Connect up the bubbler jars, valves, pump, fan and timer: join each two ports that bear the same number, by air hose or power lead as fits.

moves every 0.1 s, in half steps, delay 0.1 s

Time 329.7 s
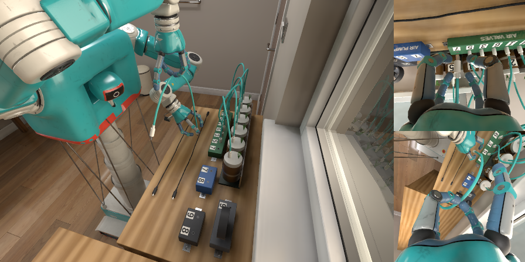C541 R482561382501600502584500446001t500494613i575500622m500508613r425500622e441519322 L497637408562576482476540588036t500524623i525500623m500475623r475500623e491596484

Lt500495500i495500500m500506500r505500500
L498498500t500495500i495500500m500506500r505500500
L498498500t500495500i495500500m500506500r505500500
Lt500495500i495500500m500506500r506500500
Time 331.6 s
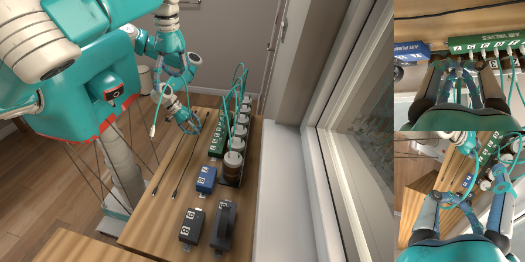C541 R482561382501600502584500446001t500494613i575500622m500508613r425500622e441519322 L498638407562576482476540588007t500511623i512500623m500491622r491500622e491596483

hold
Li471501478m501527480r526501481
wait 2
L502494498500500502500
L509492498501500504500t500479486i471501478m501527480r526501481
L515490495502500509500i471501478m501527480r526501481
L522488493502500511500t500479485i471501478m501527480r526501481
R498502498500502500500 L531488491503500515500i470501478m501527480r525501481
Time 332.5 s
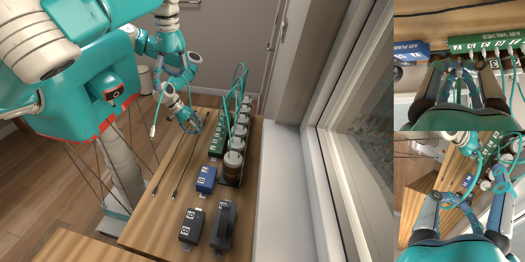C541 R482561382501600502584500446001t500494613i575500622m500508613r425500622e441519322 L500636406559579483474538589007t500511623i512500623m500491622r491500622e492594484

R502508492 L536488488504500519500i470501478m502527480r525501481
R504520480500502502500 L540492485503498521500i470502478m502527480r525502481
R507530471500504502500 L544496485503498521500i470502478m502527480r525502481
R511542461498506502500 L544502485504500519500i470502478m502527480r525502481
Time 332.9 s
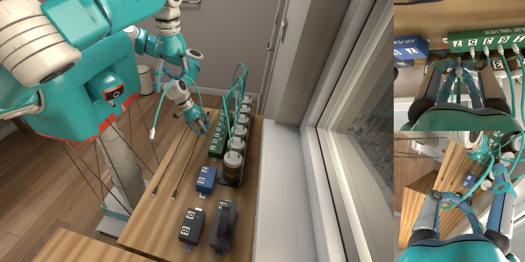C541 R483565379500600502583501444001t500494613i575500622m500508613r425500622e441522319 L508635404547587485468532589007t500511622i512500623m500491622r491500622e493591482

R514552454497508503500 L542508487502500517500i470502477m502527480r525502481
R519564453497508503500 L536516488503500515500t501479486i470502477m502527480r525502481
R524572456497508503500 L531524489503500513500t501479486i470502477m502527480r525502481
R530574468497508503500 L525528491502500509500t501479486i470502477m502527480r525502481
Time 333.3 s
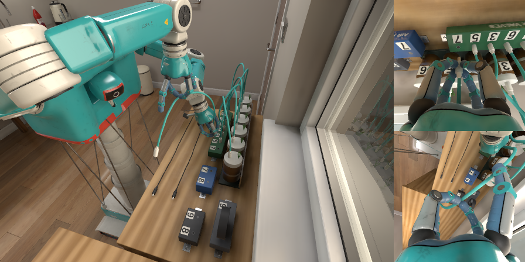C541 R487577369498600501580502440001t500494613i575500622m500508613r425500622e442529313 L517638401535593488464525590007t500511622i512500623m500491622r491500622e493590478

R533576481497510503500 L520528494501500506500i471500478m500529477r527500478
R536574496497510503500 L513526497
R536570504497508503500e528536529 L507522497e497504495
R533558509497506503500 L502516498
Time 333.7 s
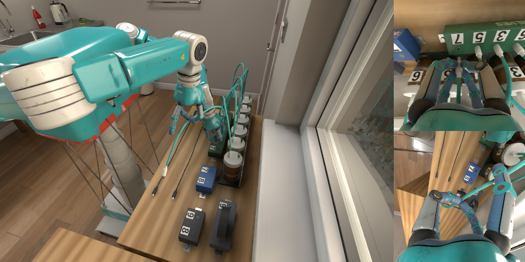C541 R495594366495600499575503434001t500494613i575500622m500508613r425500622e447538316 L521645399531594489463523590006t500511622i512500623m500491622r492500622e492592476

R526546512498504502500 L502508500
R518532510498504500500 L500504500
R511520505
R505508503
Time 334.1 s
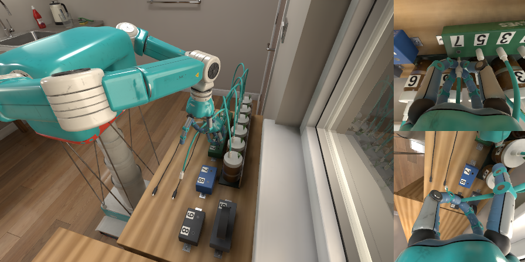C541 R500603368493600498573503432000t500494613i575500622m500508613r425500622e451543321 L522648399532594488463523590006t500511622i512500623m500491622r492500622e492592476

hold
hold
hold
hold
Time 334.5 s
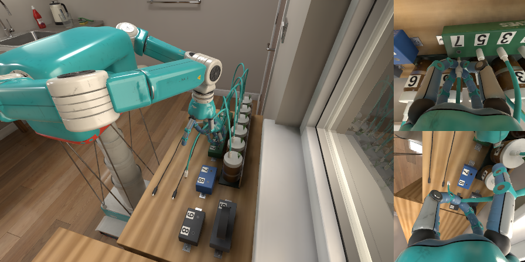C541 R501604368494600498573503432000t500494613i575500622m500508613r425500622e451544321 L522647399532594488463523590006t500511622i512500623m500491622r492500622e492592476

hold
hold
hold
hold
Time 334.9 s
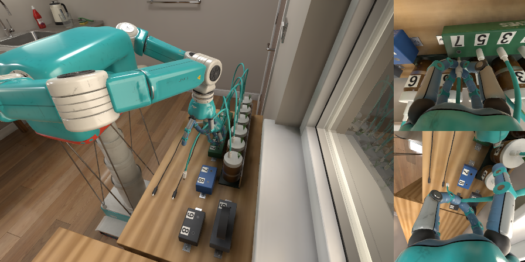C541 R501604368494600498573503432000t500494613i575500622m500508613r425500622e451543321 L522647399532594488463523590006t500511622i512500623m500491622r492500622e492592476

hold
hold
L498502502500500502500
L498506502501500504500
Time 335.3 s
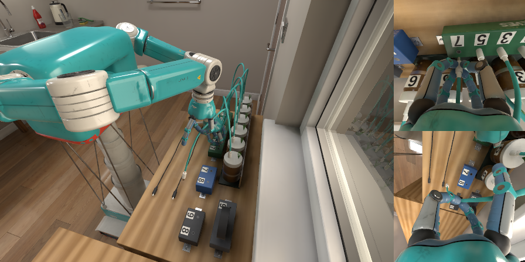C541 R501604368494600498573503432000t500494613i575500622m500508613r425500622e451543321 L522648399532594488463523590006t500511622i512500623m500491622r492500622e492592476

L498512500503500507500
L496514499501500506500
L496514499501500504500
L498512502
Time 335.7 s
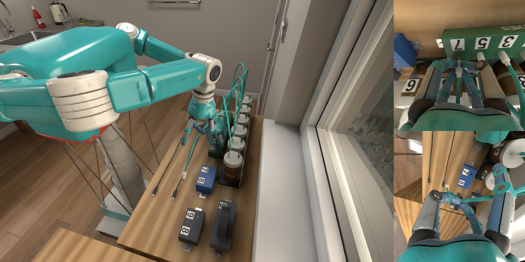C541 R501604368494600498573503432000t500494613i575500622m500508613r425500622e451543321 L522651399527596489462521590006t500511622i512500623m500491622r492500622e491594475

L498508502
L498506502
hold
hold
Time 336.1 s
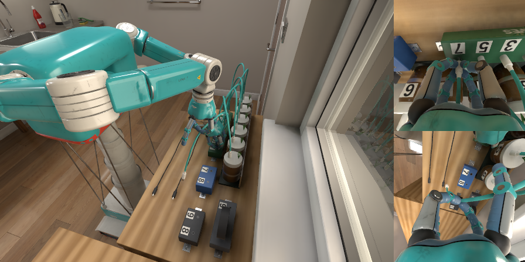C541 R501604368494600498573503432000t500494613i575500622m500508613r425500622e451543321 L522652399527596489462521590006t500511622i512500623m500491622r492500622e491594475

hold
L498508502
L498516502
L498524502
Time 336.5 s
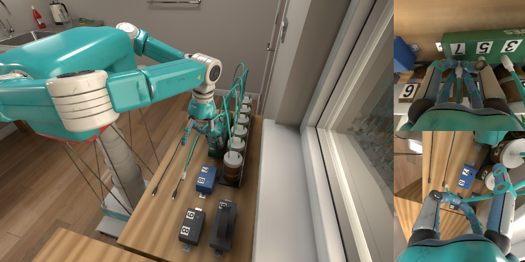C541 R501604368494600498573503432000t500494613i575500622m500508613r425500622e451543321 L522654399527596489462521590006t500511622i512500622m500491622r492500622e491595474

L498530502
L498534502
L498528500
L498520502
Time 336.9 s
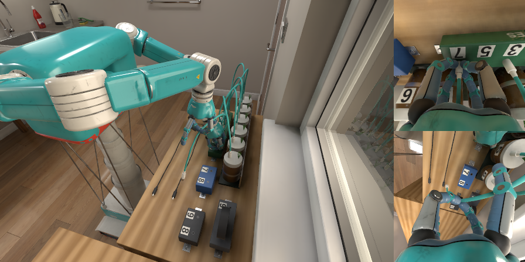C541 R500604368494600498573503432000t500494613i575500622m500508613r425500622e451543321 L522655399528595489462521590006t500511622i512500622m500491622r492500621e490596474

L498510502
L498502502
L498494502
L498494502
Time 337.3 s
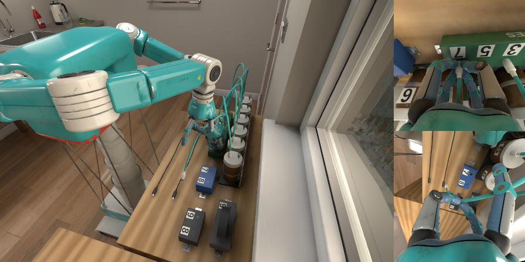C541 R501604368494600498573503432000t500494613i575500622m500508613r425500622e451544321 L522655399527596490462521590006t500511622i512500622m500491622r492500621e491595474

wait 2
Lt500489494i484500491m500516491r515500491
Lt500501500i499500500m500501500r501500500
Lt500501500i501500500m500499500r499500500
Lt500502499i502500499m500498499r498500499
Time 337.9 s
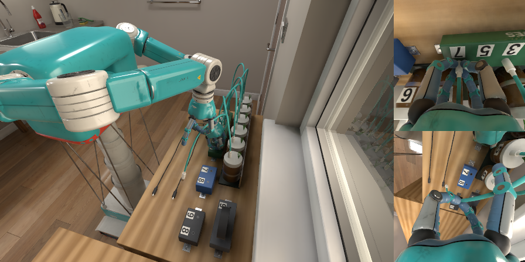C541 R501604368494600498573503432000t500494613i575500622m500508613r425500622e451543321 L522655399527596490462521590009t500513623i513500623m500490623r490500622e491595474

Lt500503499i503500499m500497499r497500499
Lt500508500i508500500m500491500r491500500
Lt500516501i516500500m500481500r482500501
Lt500522501i522500501m500475501r475500502
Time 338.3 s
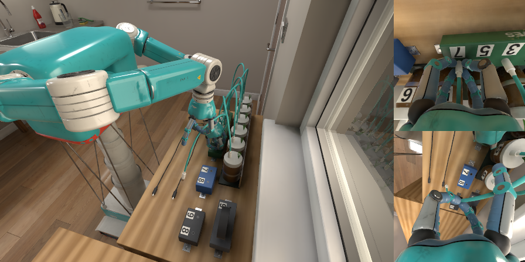C541 R501604368494600498573503432000t500494613i575500622m500508613r425500622e451543321 L521655399527596490462520590022t500519622i519500623m500484622r484500622e491595474

Lt500521500i521500500m500476500r476500501
Lt500519500i516500500
Lt500516500i513500500m500492500
Lt500512500i511500500
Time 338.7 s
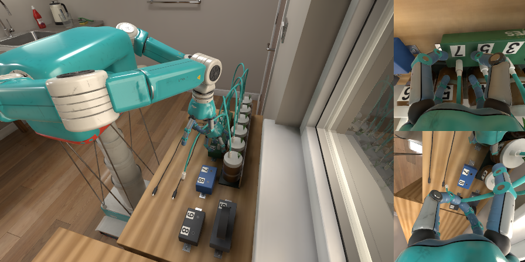C541 R501604368494600498573503432000t500494613i575500622m500508613r425500622e451543321 L522654399527596490462521590068t500540622i539500623m500459623r460500623e491595474

Lt500509500i509500500
L498504502
Li506500501
Lt500496500i493500500m500508499r508500499
Lt500485499i480500497m500520496r520500496
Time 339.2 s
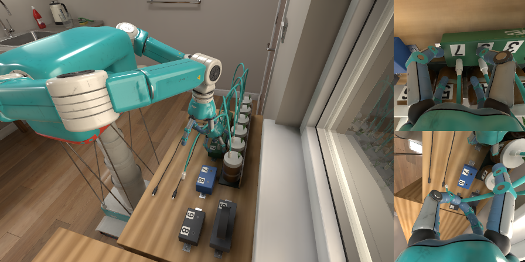C541 R501604368494600498573503432000t500494613i575500622m500508613r425500622e451543321 L522654399527596490462520590076t500547622i544500622m500457623r458500623e491595474

L493502503t500476496i468500492m500530491r530500491
L489494504498500500500t500501501i505500501m500492501r492500501
L482482506496500499500t500510502
L473474510494500499500
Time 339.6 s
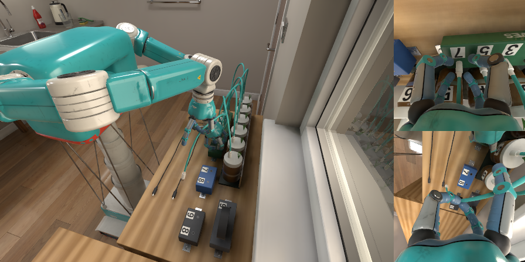C541 R501604368494600498573503432000t500494613i575500622m500508613r425500622e451544321 L521654400527596489462521590040t500531621i524500619m500477619r478500619e491595475

L462468514492502498500i509500501
L450464511488506499500
L439462499484508498500
L431462480482508498500e498504516
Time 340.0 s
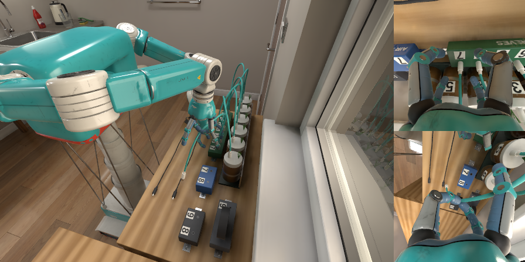C541 R501604368494600498573503432000t500494613i575500622m500508613r425500622e451543321 L511647402527594481465528589072t500543623i542500623m500458623r458500623e491596484

L427466461480508498500e497508495
L425470442478508499500e493516478
L423472433476508499500e487522466
L420470429474510496500e485522458
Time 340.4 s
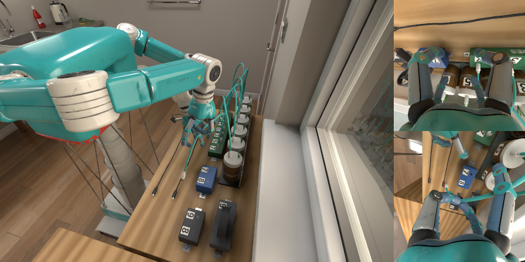C541 R501604368494600498573503432000t500494613i575500622m500508613r425500622e451544321 L496640392527590465470542586072t500543623i543500623m500457623r458500623e490599480

L420470427476510497500
L422472427476510499500
L422472427476510499500
L425474432476508497500
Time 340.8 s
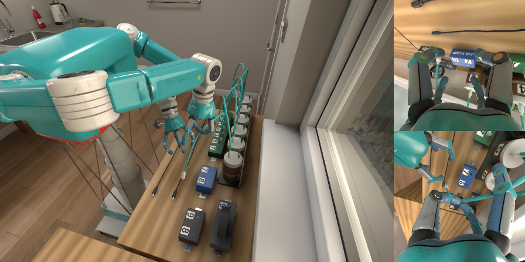C541 R501604368494600498573503432000t500494613i575500622m500508613r425500622e451544321 L479634375525581447477558578072t500543623i543500623m500457623r458500623e485603469

L434476440480508498500
L449480454484506498500
L464486469488504499500
L479492483
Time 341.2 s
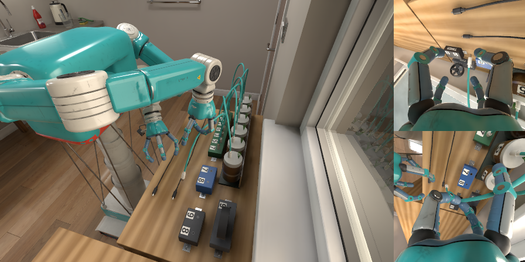C541 R501604368494600498573503432000t500494613i575500622m500508613r425500622e451544321 L466630363524573436482568571072t500543623i543500623m500457623r458500623e481606461

L491496494
hold
hold
hold
L506504501500500498500t500496500i496500500m500504500r504500500
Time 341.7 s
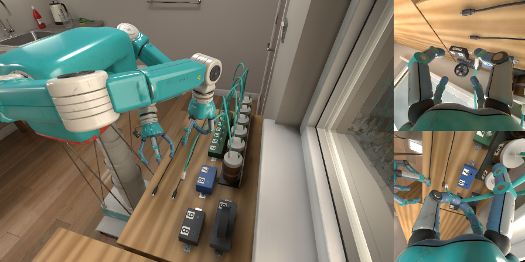C541 R501604368494600498573503432000t500494613i575500622m500508613r425500622e451544321 L465629362523572434482569570072t500543623i543500623m500457623r458500623e480606461

L514512503t500488500i488500500m500512500r512500500
L523524507505500497500t500488500i488500500m500512500r512500500
L531532509507502495500t500489500i488500500m500512500r512500500
L535536508508502494500t500494499i491500498m500509498r508500498
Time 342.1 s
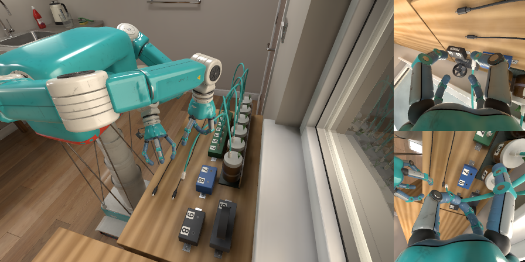C541 R501604368494600498573503432000t500494613i575500622m500508613r425500622e451544321 L469633363525573436484568571051t500532623i533500623m500467623r468500623e481607463

L538536506507500495500t500498500i497500500m500503500r502500500
L538528496507500497500t500494499i492500498m500508498r508500498e506490499
L536520484505500497500t500486495i481500493m500519493r519500493e505486489
L535514473t500497499i495500499m500505499r505500499
